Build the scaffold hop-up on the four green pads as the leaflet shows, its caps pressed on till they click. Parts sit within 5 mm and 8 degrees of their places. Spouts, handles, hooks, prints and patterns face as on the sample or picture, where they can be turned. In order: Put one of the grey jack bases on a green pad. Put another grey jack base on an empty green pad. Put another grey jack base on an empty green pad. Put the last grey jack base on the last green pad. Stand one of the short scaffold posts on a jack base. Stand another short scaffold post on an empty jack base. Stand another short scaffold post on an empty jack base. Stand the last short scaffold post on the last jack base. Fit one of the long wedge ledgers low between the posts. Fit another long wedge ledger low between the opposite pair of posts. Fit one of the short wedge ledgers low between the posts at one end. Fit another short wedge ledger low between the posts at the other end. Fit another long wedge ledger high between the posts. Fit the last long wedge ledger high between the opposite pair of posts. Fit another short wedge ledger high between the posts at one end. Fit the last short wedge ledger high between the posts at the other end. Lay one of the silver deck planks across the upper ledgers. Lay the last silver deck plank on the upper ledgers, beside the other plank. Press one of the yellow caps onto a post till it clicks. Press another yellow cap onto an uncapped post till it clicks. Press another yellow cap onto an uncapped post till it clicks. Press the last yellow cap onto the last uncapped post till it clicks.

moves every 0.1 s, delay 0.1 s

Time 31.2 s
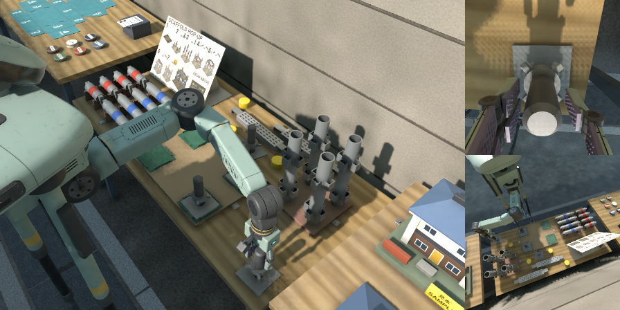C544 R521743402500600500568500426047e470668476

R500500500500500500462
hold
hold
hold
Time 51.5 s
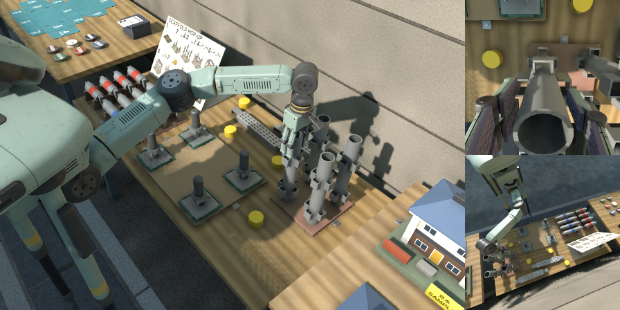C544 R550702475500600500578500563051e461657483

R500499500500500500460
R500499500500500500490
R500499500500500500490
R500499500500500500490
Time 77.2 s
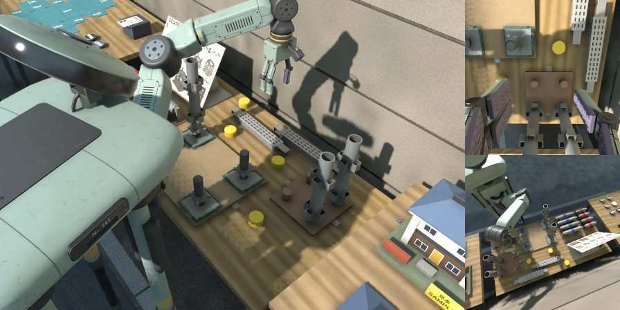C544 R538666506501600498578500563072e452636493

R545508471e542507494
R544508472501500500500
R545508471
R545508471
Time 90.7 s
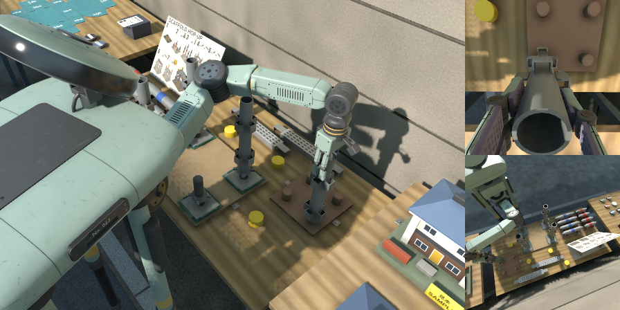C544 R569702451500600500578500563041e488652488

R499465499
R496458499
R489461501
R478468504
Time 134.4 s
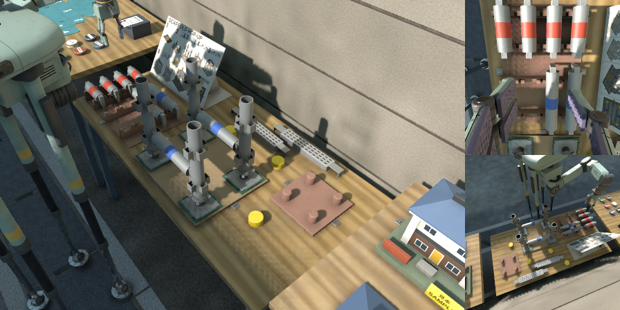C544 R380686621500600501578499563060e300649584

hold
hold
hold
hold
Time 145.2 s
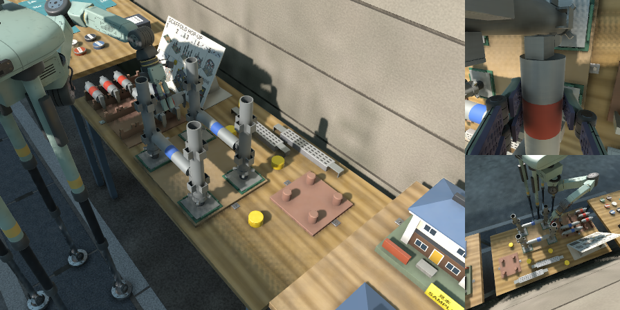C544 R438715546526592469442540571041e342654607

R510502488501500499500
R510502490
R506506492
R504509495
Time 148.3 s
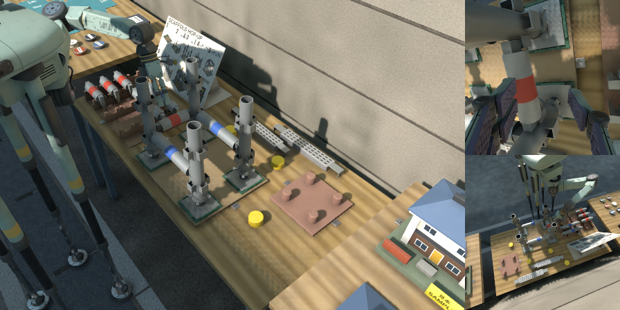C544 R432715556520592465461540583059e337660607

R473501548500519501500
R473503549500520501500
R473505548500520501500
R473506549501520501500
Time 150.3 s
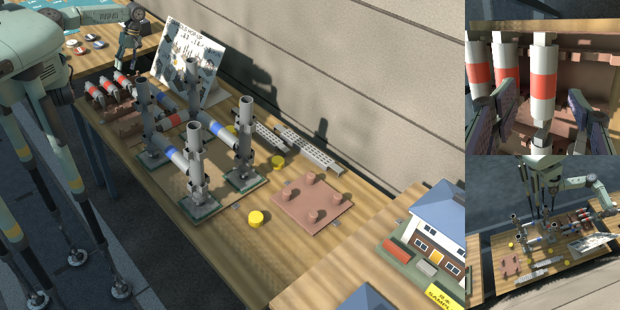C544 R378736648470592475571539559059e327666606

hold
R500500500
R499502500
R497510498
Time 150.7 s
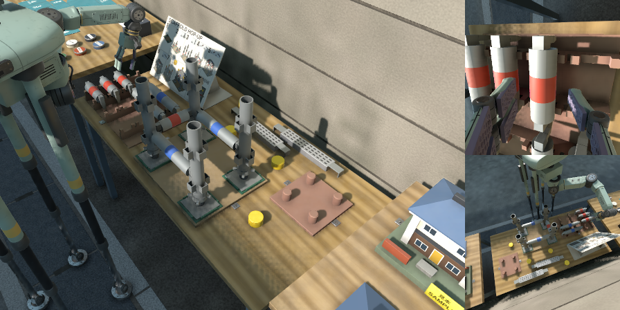C544 R378736648470592475572539558059e327666606

R495519495
R492525493
R491529492
R492526493
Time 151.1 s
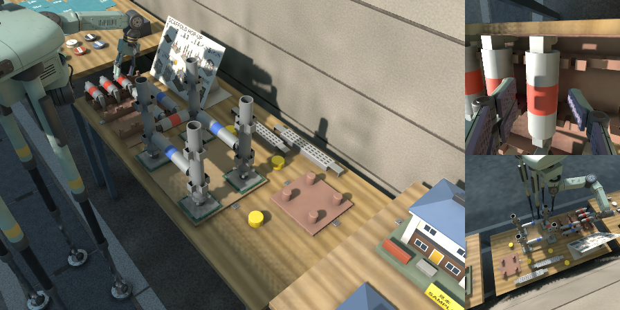C544 R375745646470592475572539558059e324669606

R494519495500500500460
R496511497500500500460
R498505499500500500460
R499502499500500500460
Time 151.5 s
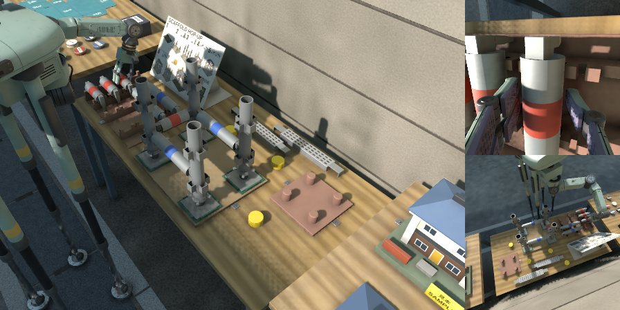C544 R373752644470592475572539558050e322673606

R500500500500500500460
R500500500500500500490
R500500500500500500490
R500500500500500500490
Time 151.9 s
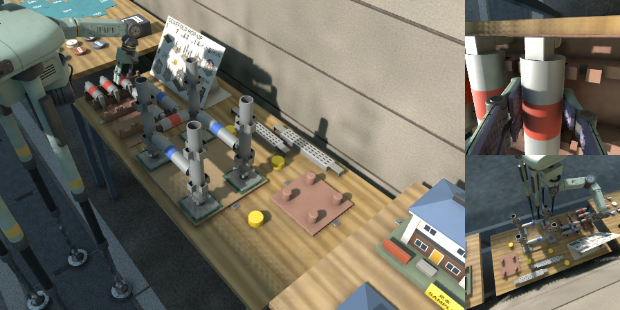C544 R373752644470592475572539558041e322673606

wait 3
R500499500
R500497500
R500495500
R500494500
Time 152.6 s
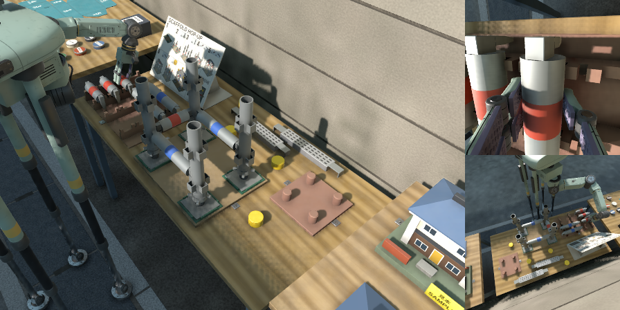C544 R373752644470592475572539558041e321673606

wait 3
R500493500
hold
R500492500
R500491500
hold
R500490500
hold
R500489500
hold
R500488500
hold
R500487500
hold
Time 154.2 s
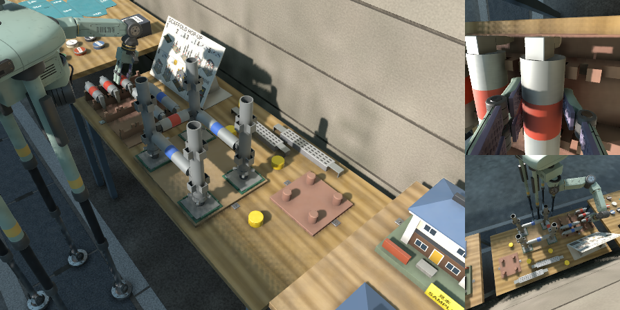C544 R373752644470592475572539558041e321673605

R500486500
R500485500
hold
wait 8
R500500500
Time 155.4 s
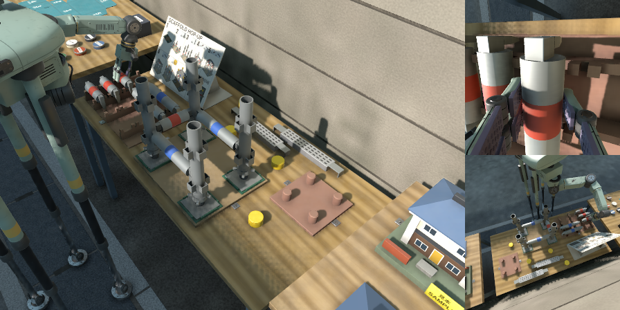C544 R372747644470592476572539558041e321671605

hold
hold
hold
R501488500
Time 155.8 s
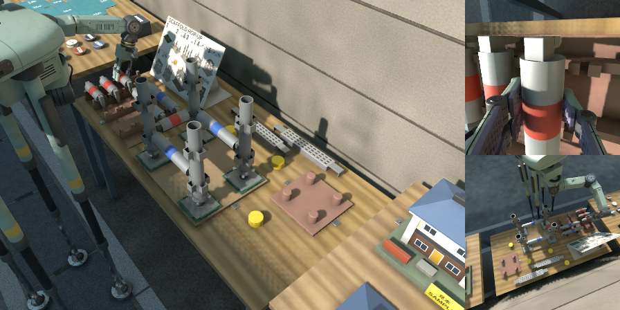C544 R372748644470592476572539558041e321671605

R501475499
R504460494
R507453489
R511452482
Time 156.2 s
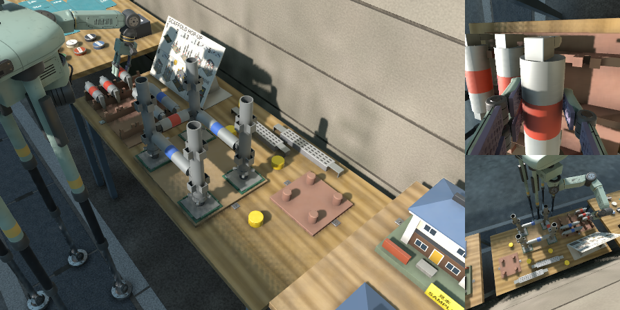C544 R373738643470592476572539558041e321666604

R515454476
R518457472
R520459469
R521461467
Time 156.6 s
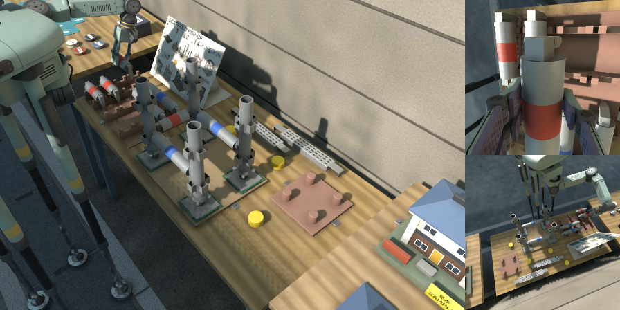C544 R379719633470592476572539558041e321655601

R523463465
R523466464e510478494
R524467462e512477493
R525468460
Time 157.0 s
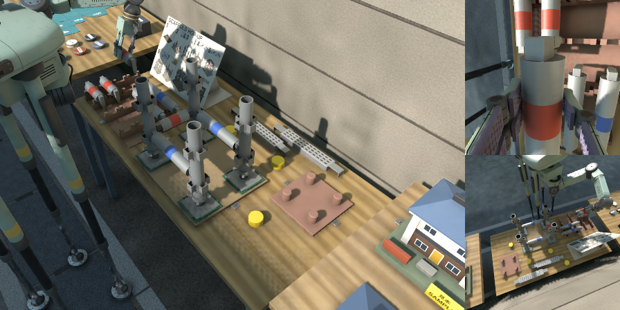C544 R389703618470592476572539558041e324646598

R526471460
R527473459e516495503
R527475457e518497504
R527478456499499500500e521499505
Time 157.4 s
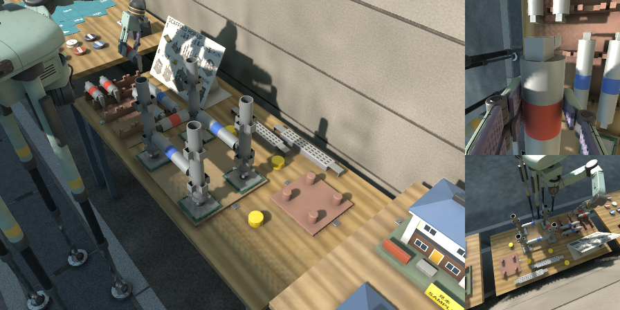C544 R400691601470592476572539558041e330639597

R527481457499497500500e523500505
R529482456499491499500e524502506
R530485456499485499500e525509509
R532487455499482500500e528510509
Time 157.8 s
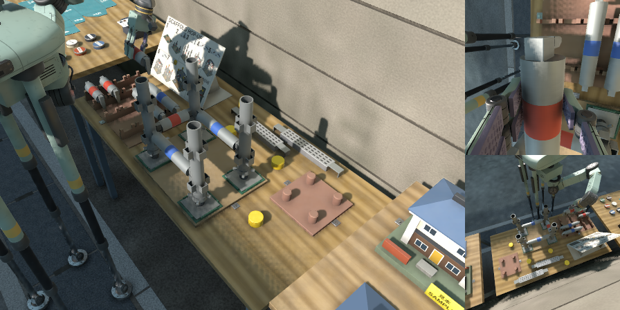C544 R411683582471592474568539562041e339638599

R533489456499482500500e530508507
R536491457499481499500e532508506
R537494459499481499500e533508504
R539497460499481499500e537509503
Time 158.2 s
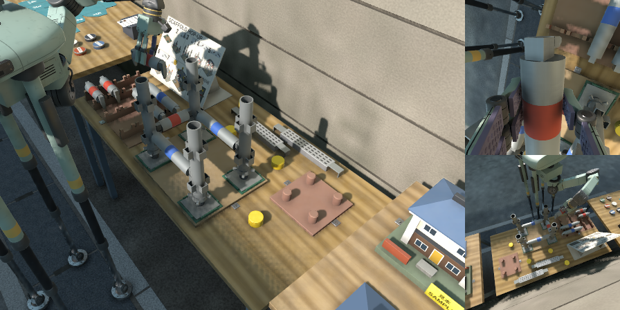C544 R425678563479592468549539578041e352642602

R541499461499481499500e539511502
R541501463499482499500e539510499
R541503463499482499500e539511497
R540506460499481499500e540514496
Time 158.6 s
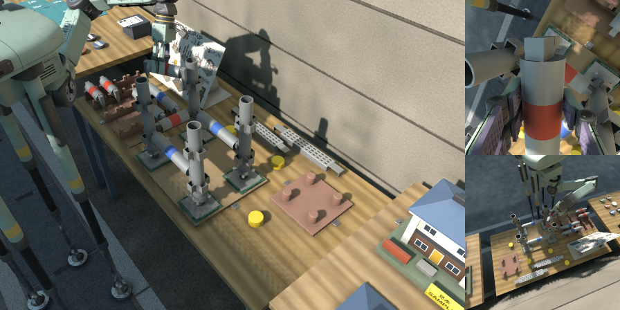C544 R442678547489592463527539588041e368645602

R538509460499481499500e537512494
R534513457499481499500e535510492
R529516457500481499500e530508491
R524521455500481499500e525502489
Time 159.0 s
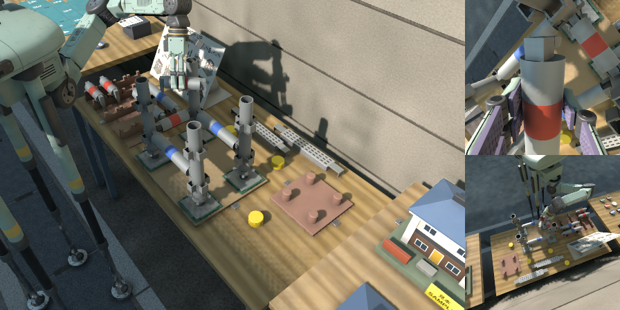C544 R458682529499592461502539592041e385650600

R520525456499481498500e522503490
R519528457499481498500e525507489
R521530459499481499500e526503486
R525532463500481499500e527499482
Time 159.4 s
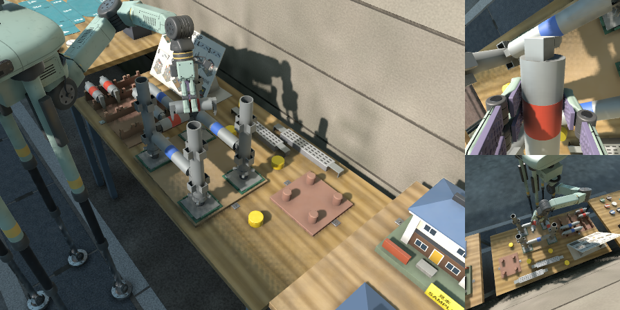C544 R467692510511592462477539589041e396652595

R527533465500481499500e532507480
R528531468499482499500e531510480
R528531471499483499500e529505477
R523524478500487498500
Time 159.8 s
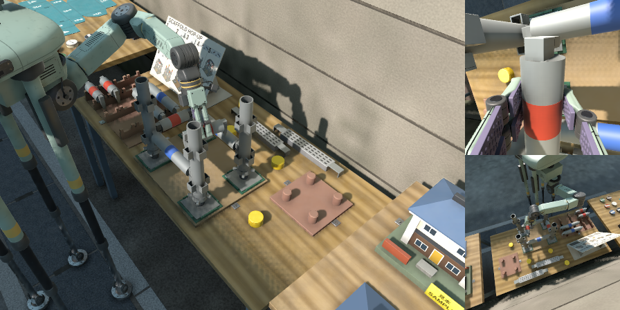C544 R478707495520592466453539579041e409654586

R516517485500491498500
R510508493500494499500
hold
hold
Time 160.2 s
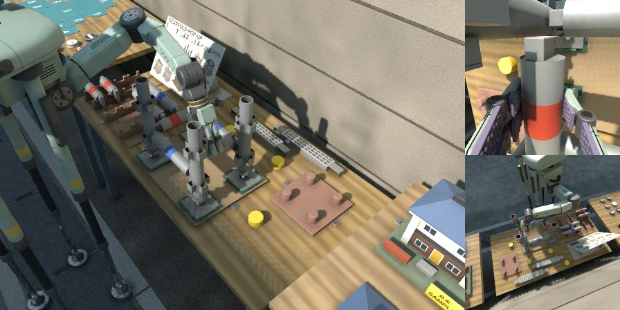C544 R485715487525592470442539571041e417654579

hold
R504500495501501499500
R508501490
R510502488501500500500
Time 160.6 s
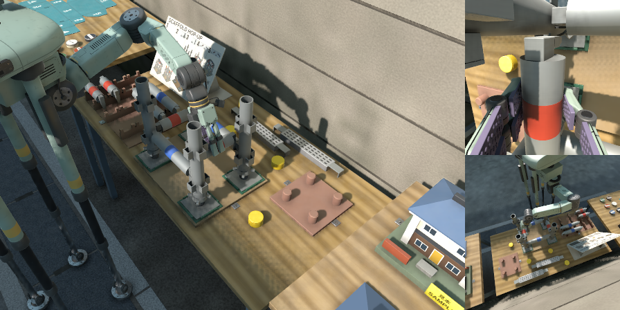C544 R486715487526592470443540572041e417654579

R510502489
R507505492
R504509495
R501512498
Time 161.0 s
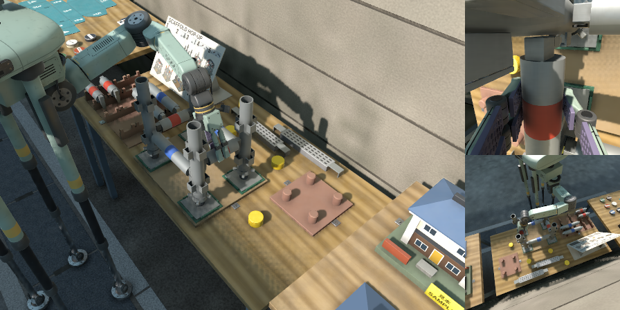C544 R490717482526592471442539572041e422655574

R500513499
R499513500
R500513501
R500512501
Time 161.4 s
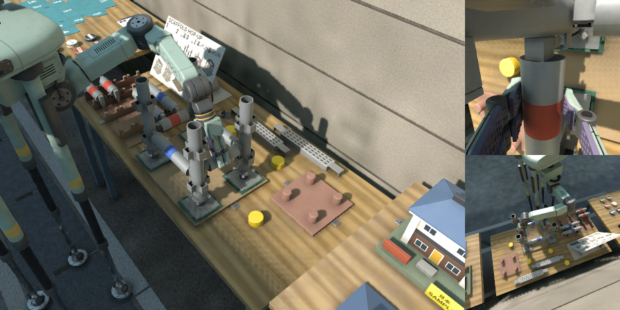C544 R490723481526592471442539572041e423657573

R499512500
R499512500
R500511500
R500506500
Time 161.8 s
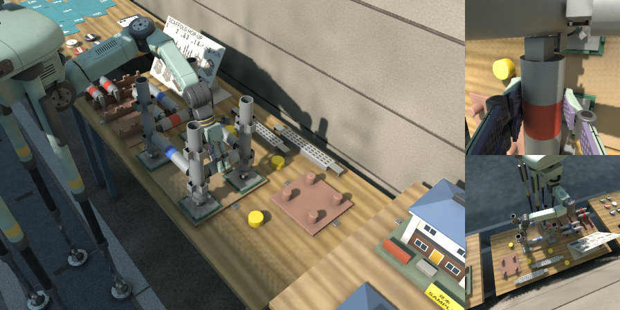C544 R490729482526592471442539572041e424660573

hold
hold
R500502500501500500515
hold
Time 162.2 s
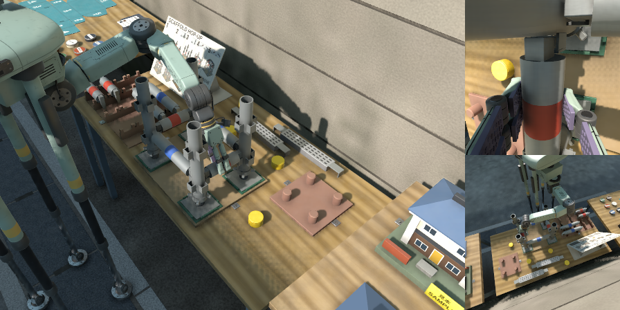C544 R490730481526592470443539572041e424661574

hold
hold
hold
hold
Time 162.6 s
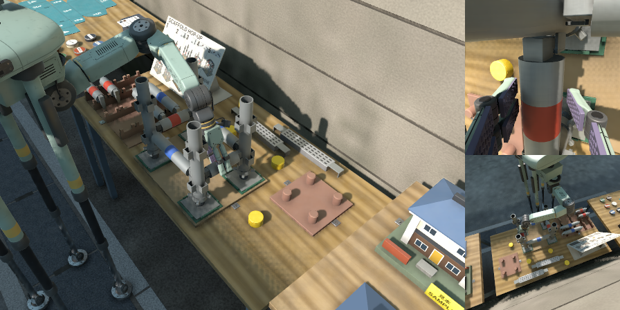C544 R490731481526592471443539572056e424661573

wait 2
R497489504
R493478508500501501500
R488469514500503501500
R484467519501506501503
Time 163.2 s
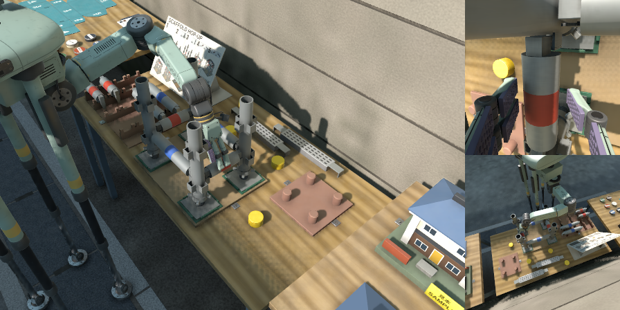C544 R488724484525592471443539573056e422658575

R479466527502510502500
R474469532503514502500
R472470536503515502500
R471472538504515503500
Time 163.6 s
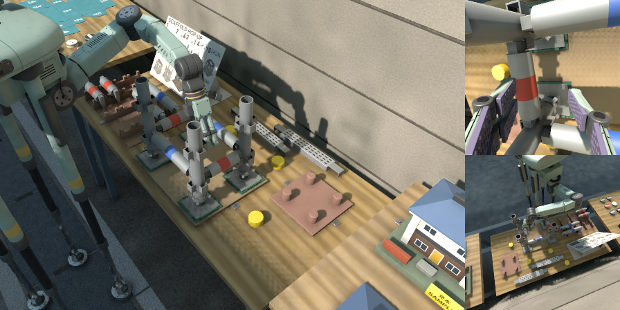C544 R479710496519594470455535582059e412654584

R470474539504516503500
R470476540504516502500e471502521
R470479541504515502500e471504520
R470481541504515502500e471504518
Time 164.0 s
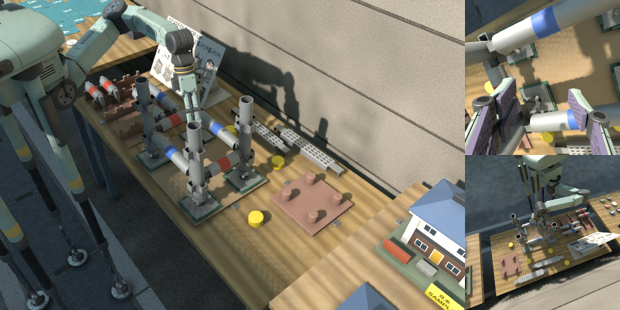C544 R466699513511595472474530592059e399653593

R470484542504516502500
R470487545504516502500
R471491546504515502500
R473494547505515501500
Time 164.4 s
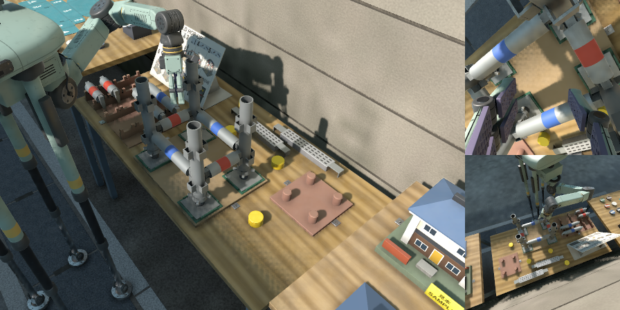C544 R453692531503597476495524597059e385655601

R476497549505516501500
R478499551504516501500e467505510
R481504551504515500500e465502508
R482510551505515500500e463496505
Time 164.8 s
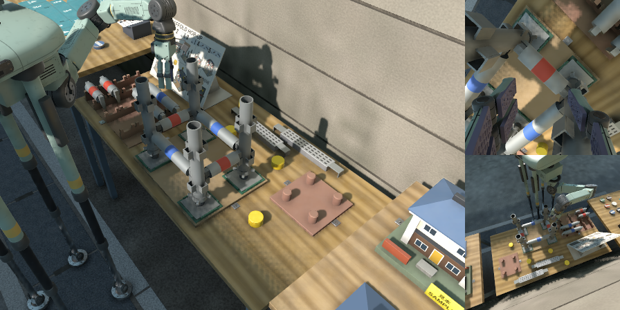C544 R442691552498598482518518597059e371658607

R483517549505515500500e465497503
R483522547504515500500e466500502
R484529545504515499500e468504502
R486533541504515498500e473512503
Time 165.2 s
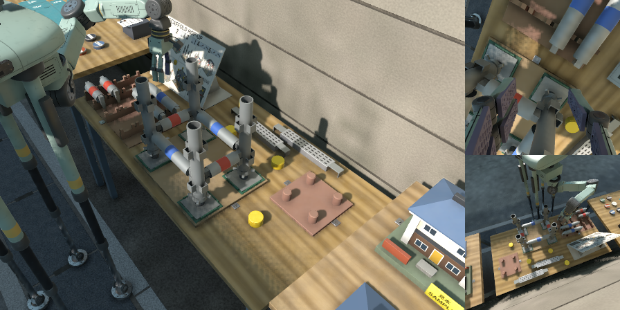C544 R435699573496599488539513591059e356658608

R488535538504515498500
R488538538504515498500
R489538537504515498500
R489538537504515498500
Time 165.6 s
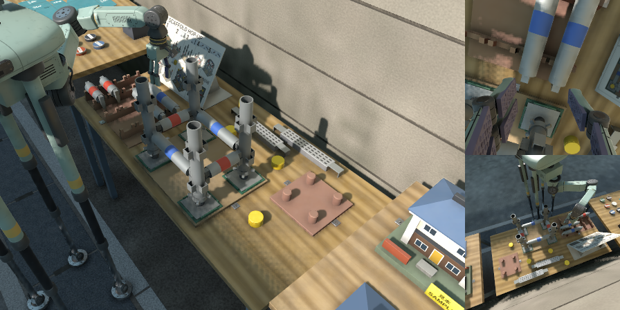C544 R429715590497600494559507581059e345666610

R490537535504514498500
R491535532503514498500
R494528526502511498500
R496520518502507498500
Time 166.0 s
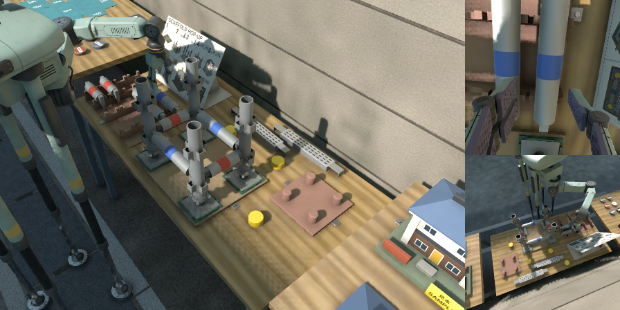C544 R425731604499600499575502567059e337676610

R497510509502504499500
hold
R500500500
hold
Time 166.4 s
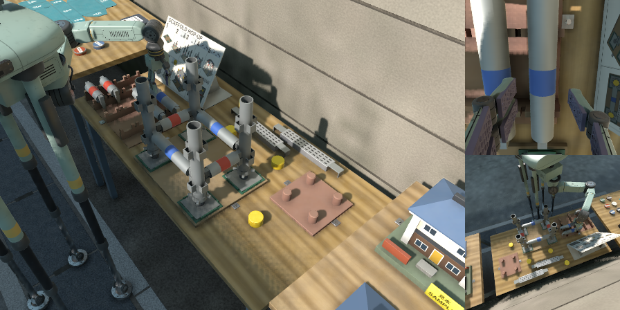C544 R424735608500600501578500563059e334679610

hold
hold
R500509500
R500520500499500500500
R500529499
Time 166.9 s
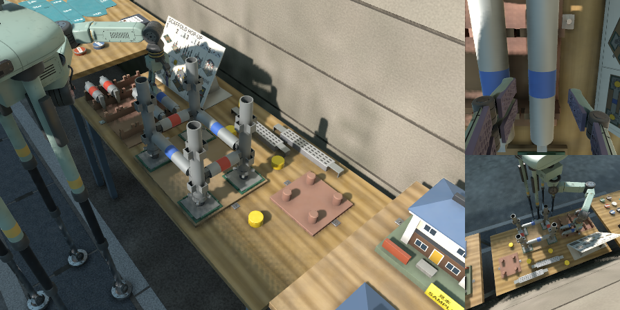C544 R424737608500600501578500563059e334680610

R501532500
R500528500
R500520500500500500460
R500512500501500500460
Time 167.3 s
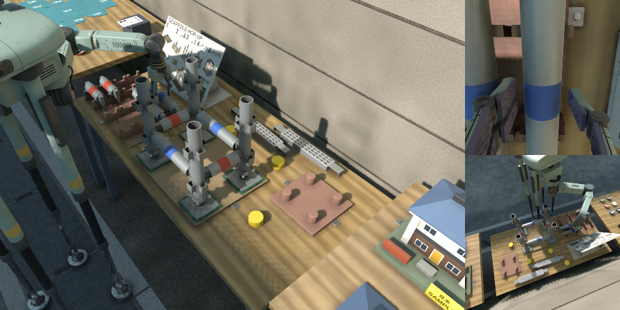C544 R424750608500600500578500563059e334686610

R501506500501500500460
R500502499500500500460
R500500500500500499460
R500500500500500499490
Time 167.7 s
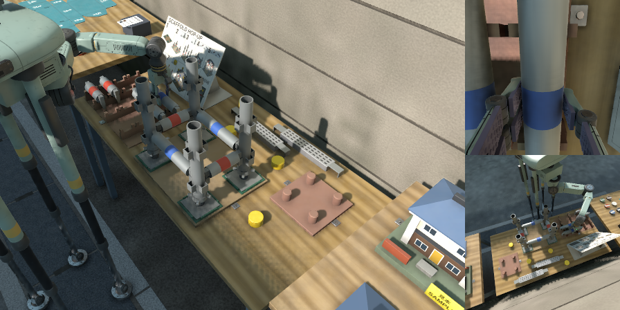C544 R424752608500600500578500563042e334687610

R500500500500500500490
R500500500500500500490
hold
hold
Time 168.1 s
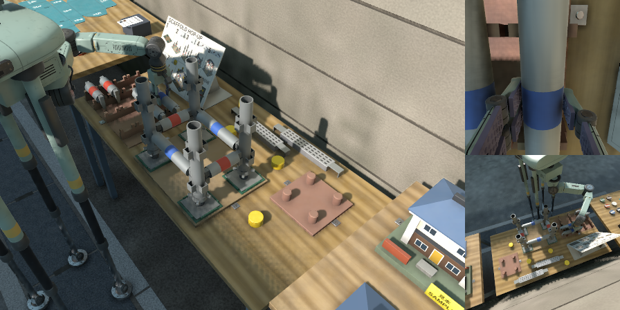C544 R424752608500600500578500563041e334688610

R500498500
R500496500
R500495500
R500494500
R500493500
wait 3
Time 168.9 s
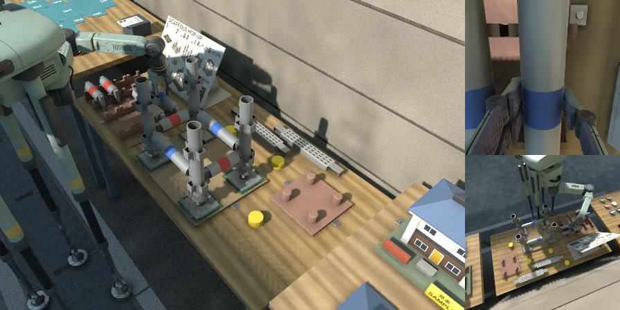C544 R424752608500600500578500563041e334687610

hold
R500493500
hold
R500492500
hold
hold
hold
R500491500
hold
hold
hold
R500490500
hold
hold
hold
R500489500
hold
hold
hold
R500488500
hold
hold
R500487500
hold
hold
hold
hold
hold
hold
R500486500
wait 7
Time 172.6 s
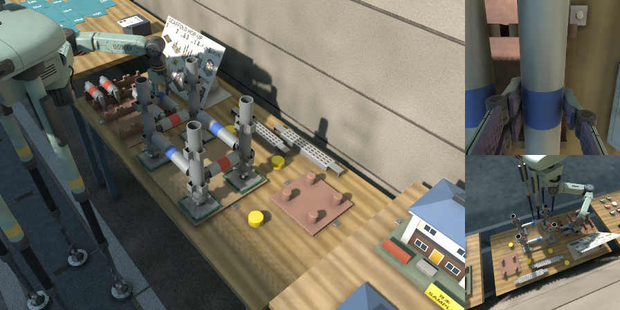C544 R424751608500600500578500563041e334687610

R500485500
R499493499
hold
R500498500
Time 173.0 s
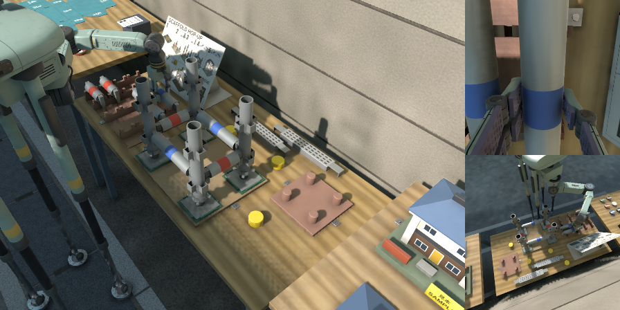C544 R424748608500600500578499563041e334685610

R500494499
R500487499e499500500
R501480499e501493501
R507474498e508488502
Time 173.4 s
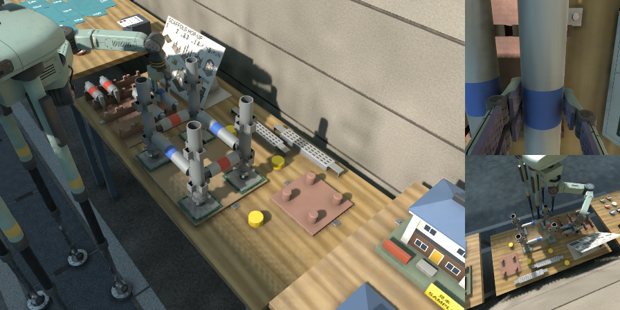C544 R425746608500600500578500563041e334685610

R516472495
R527469491
R534468488
R539465487
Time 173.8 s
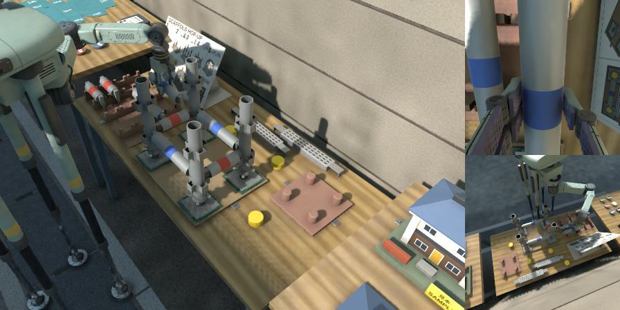C544 R431735606500600500578500563041e341680611

R539466487
R539466486501500500500
R539467484
R539467481
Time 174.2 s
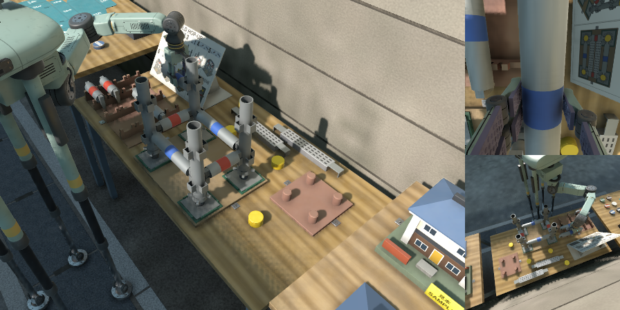C544 R448721600500600500578500563041e359672611

R539468480
R538468479
R537468477
R535469475
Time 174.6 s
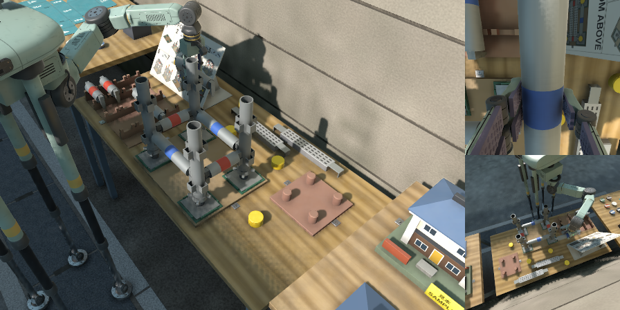C544 R465708592499600500578500563041e378664607

R535469473
R534469470
R531469468501500500500
R528469467
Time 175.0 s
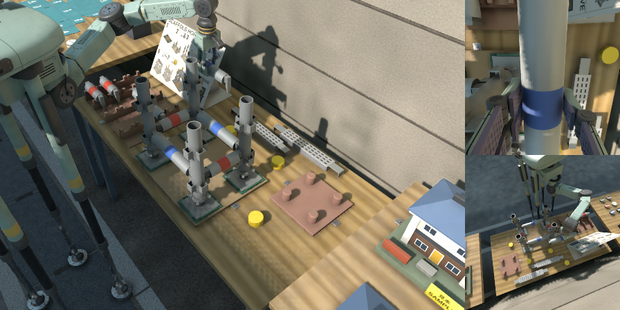C544 R480696580499600500578500563041e395656598

R525471465
R523472460
R519474457
R516477455
